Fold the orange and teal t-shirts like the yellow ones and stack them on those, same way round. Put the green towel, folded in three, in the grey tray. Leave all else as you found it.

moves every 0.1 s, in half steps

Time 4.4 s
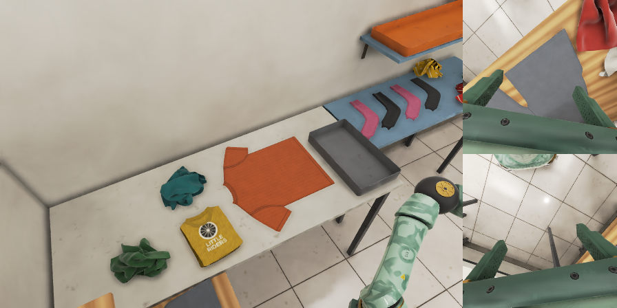C548 R572735296500600500458500409110e616662352 L514721224500600499458500409110e561679170

hold
hold
B502500499
B504500497
R500500500 L500500500 B505500496
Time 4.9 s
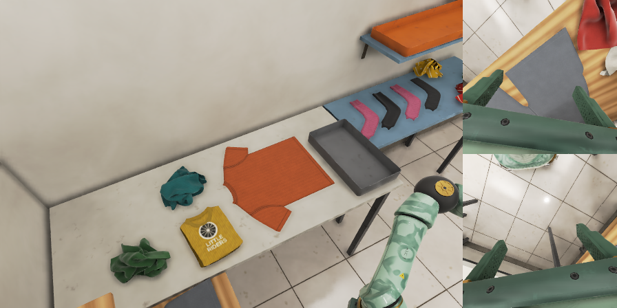C548 R572735297500600500458500409110e616662352 L513721225500600499458500409110e560679171

B506500495
B508500494
B510500493
B512500492
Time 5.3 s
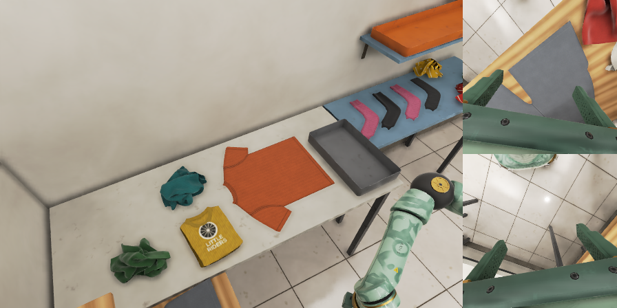C548 R569735301500600500456500410110e614662355 L510721230500600499456500410110e555679175

B514500490
B515500489
B516500488
B517500487
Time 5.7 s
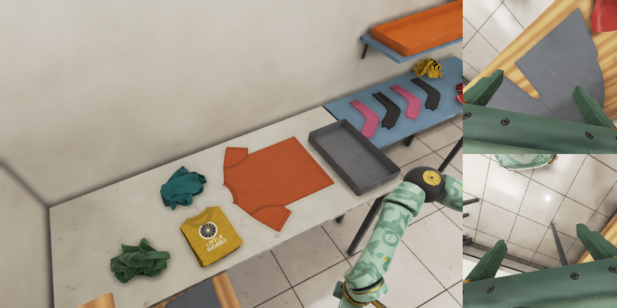C548 R565735308500600500453500412110e612662360 L503721239500600499453500412110e547679182

B519500486
B520500485
B522500484
B523500483
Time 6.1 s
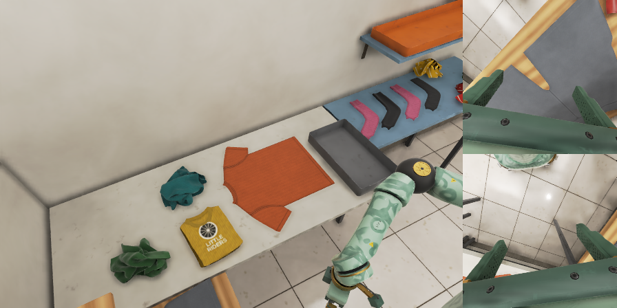C548 R560735317500600500449500414110e609662367 L495721251500600499449500414110e537679192

B524500483
B524500482
B525500481
B526500481
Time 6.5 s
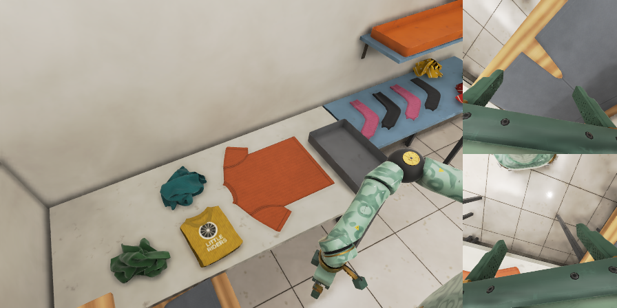C548 R554735329500600500444500417110e606662376 L485721266500600499444500417110e524679205

B528500480
B528500479
B528500479
B529499479
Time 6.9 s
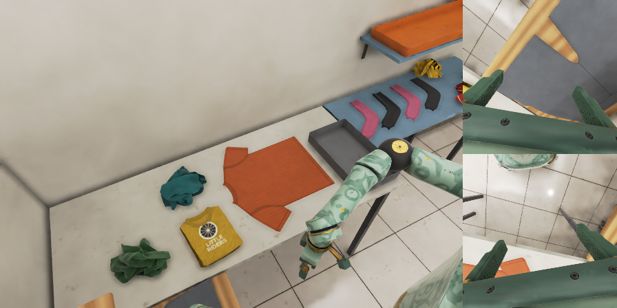C548 R548735342500600500439500420110e603662385 L476721284500600499439500421110e511679220

B530499478
B530500478
B530500478
B530500478
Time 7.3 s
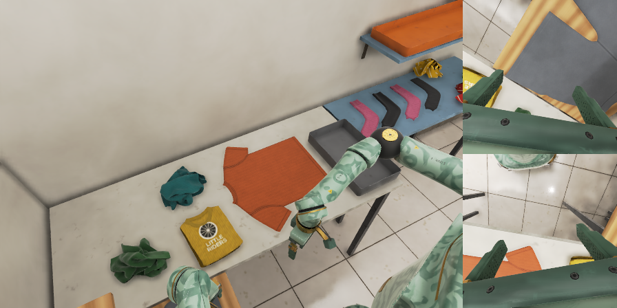C548 R543735357500600500434500425110e601662396 L467721303500600499434500425110e498679237

B530500478
L502498501 B530500478
B529500478
B529500478
